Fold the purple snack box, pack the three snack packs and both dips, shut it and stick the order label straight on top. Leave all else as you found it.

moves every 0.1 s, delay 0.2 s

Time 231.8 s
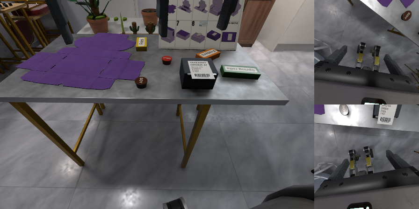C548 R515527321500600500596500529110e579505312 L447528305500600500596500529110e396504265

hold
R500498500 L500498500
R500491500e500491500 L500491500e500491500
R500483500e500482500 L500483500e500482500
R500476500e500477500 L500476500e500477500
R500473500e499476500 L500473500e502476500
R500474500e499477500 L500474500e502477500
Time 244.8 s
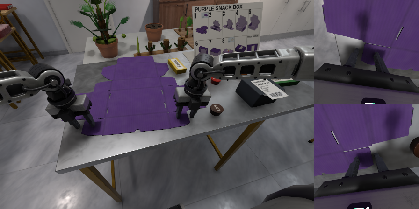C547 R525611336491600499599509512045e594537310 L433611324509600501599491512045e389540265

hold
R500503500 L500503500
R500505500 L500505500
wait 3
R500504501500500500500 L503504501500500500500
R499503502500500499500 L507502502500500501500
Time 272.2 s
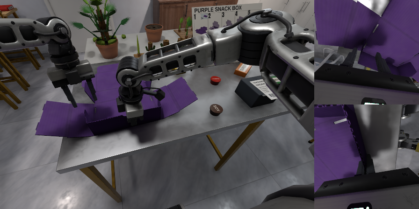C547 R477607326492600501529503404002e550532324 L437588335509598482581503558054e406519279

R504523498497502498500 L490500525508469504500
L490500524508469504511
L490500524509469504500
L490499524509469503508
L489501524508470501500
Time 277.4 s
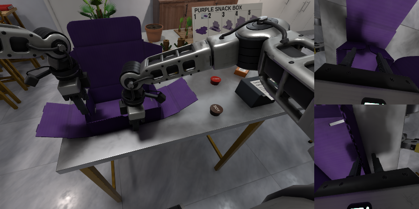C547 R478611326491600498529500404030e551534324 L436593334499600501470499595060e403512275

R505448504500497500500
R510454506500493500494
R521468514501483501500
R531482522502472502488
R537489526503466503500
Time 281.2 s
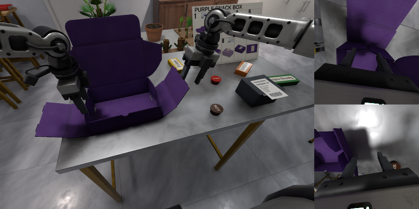C547 R528587360477597493593524529062e591531312 L436592333499600501470499595060e403512275

R463484490501500495500
R463490490501500496500
R465496491501500497500
R468503492500500498500
R471511492500500499500
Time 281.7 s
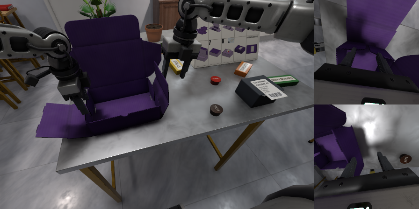C547 R511578355485599496594516529062e580525317 L436593334500600501470499595060e403512275

R473517493
R477524494
R480528495
R484530496
R487529497500500499496e487507503
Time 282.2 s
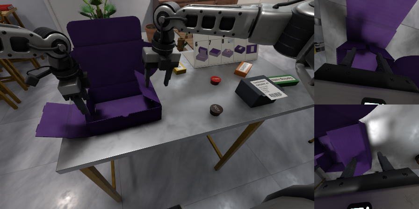C547 R496585351486599496594515529062e569527321 L436593334500600501470499595060e403512275

R490524498504500498500e491504502
R494520499509500496496
R497520501514501496500
R499521504516501497492
R501520507516501499500
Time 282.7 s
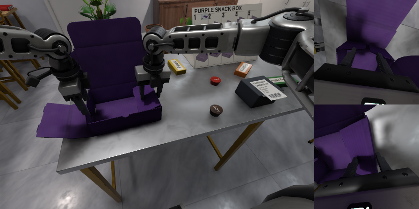C547 R491598349489599505595509530054e564531323 L436594334500600501470499595060e403513275

R502521507515500500490
R504519507512500499500
R503517506509500498490
R504510506506500497488
R506509504502500496490
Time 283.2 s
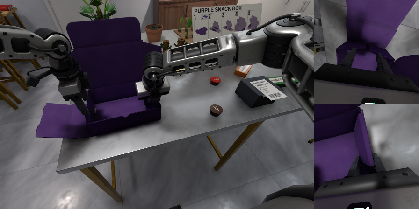C547 R493607352492595531595498530030e564533323 L436593334500600501470499595060e403513275

R509509505501501495490
R512510505501501495490
R512512505501501494490
R510514505501501493490
R508513504500501494491
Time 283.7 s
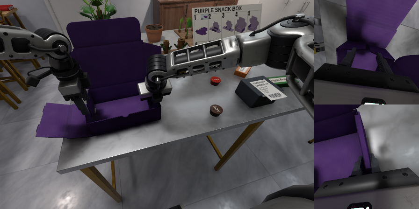C547 R494607353490594534595499531019e566533322 L436594334500600501470499595060e403513275

R505511503500501495494
R504506502500501496494
R504506502501501496495
R504510502501501495495
R504514502501502495495
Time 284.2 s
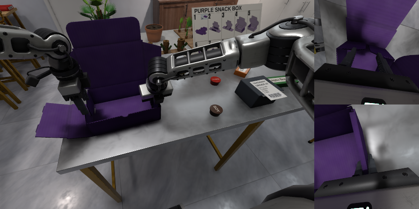C547 R495609353491594534595498531009e566534322 L436593334500600501470499595060e403513275

R504518502
R504522502500501496500
R504523502
R504522502500501496505
hold
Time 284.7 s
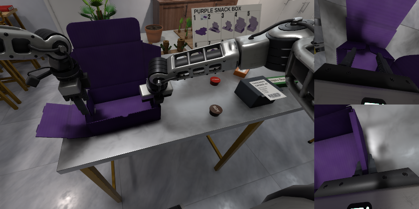C547 R494610354490594534595499531009e566535323 L435594334500600501470499595060e403513276

R504522502499501497508
R504522502499501498500
R504522501498501499515
R503519501498501500507
hold
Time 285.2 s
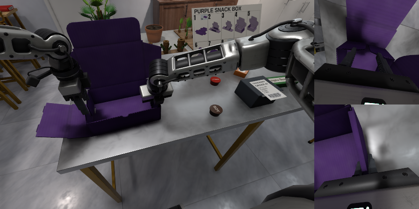C547 R495611354490594534595499530023e567535323 L436594334500600501470499595060e403513276

R503516503
hold
hold
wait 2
R502509503501500500533 L498498502499505499503
R501503503501500500540 L495487503500510498488
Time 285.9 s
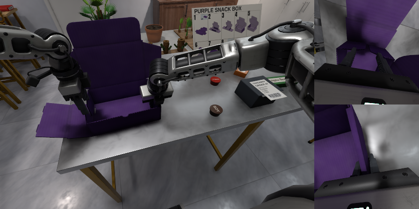C547 R495611353490594531595500530017e567536322 L436594334500600501470499595060e403513276

R500501503501500499540 L487482501502518497500
R500501503499500498540 L481484495504527496489
R499501502498500497540 L477489492504532495500
R499500502498500497540 L475491491504533494493
R500502501498500497540 L474494489504532495500
